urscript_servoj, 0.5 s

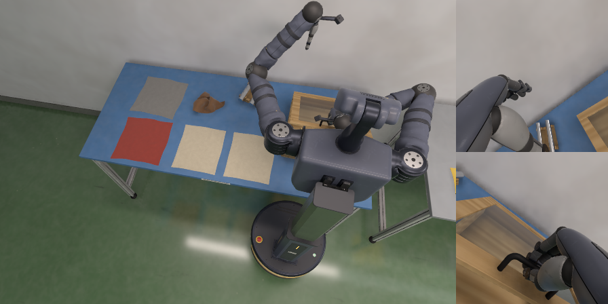R joints 93 13 -110 134 -138 98 -57, 379 0 1155, 11 0 -99, 99 3 11, 0, tips 15 42 124, 22 51 124, 4 48 124, -12 50 121, -28 56 110. L joints 88 30 -40 93 55 -115 40, 579 196 1461, 0 0 -100, -100 0 0, 96, tips 15 12 123, 21 -106 124, 4 -106 125, -13 -107 122, -28 -104 102. Torso joints 914. Base. Camera -499 228 2341, 44 16 -88, 27 -96 -4
servoj([1.6264, 0.2259, -1.9198, 2.3435, -2.4122, 1.7111, -0.9913]) # right
rq_move(255) # right
set_thumb([0.015, 0.042, 0.124]) # right
set_index([0.022, 0.051, 0.124]) # right
set_middle([0.004, 0.048, 0.124]) # right
set_ring([-0.012, 0.050, 0.121]) # right
set_little([-0.028, 0.056, 0.110]) # right
servoj([1.5411, 0.5272, -0.6975, 1.6184, 0.9585, -2.0053, 0.6919]) # left
rq_move(0) # left
set_thumb([0.015, 0.012, 0.123]) # left
set_index([0.021, -0.106, 0.124]) # left
set_middle([0.004, -0.106, 0.125]) # left
set_ring([-0.013, -0.107, 0.122]) # left
set_little([-0.028, -0.104, 0.102]) # left
set_torso([0.914])
set_base([0.000, 0.000, 0.0000])

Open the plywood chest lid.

servoj([1.7416, 0.2840, -1.8255, 2.2958, -2.3060, 1.6615, -1.1068]) # right
set_thumb([0.017, 0.060, 0.117]) # right
set_index([0.020, 0.043, 0.121]) # right
set_middle([0.004, 0.046, 0.123]) # right
set_ring([-0.012, 0.048, 0.120]) # right
set_little([-0.027, 0.051, 0.109]) # right
servoj([1.5395, 0.5278, -0.6972, 1.6222, 0.9590, -2.0065, 0.6938]) # left
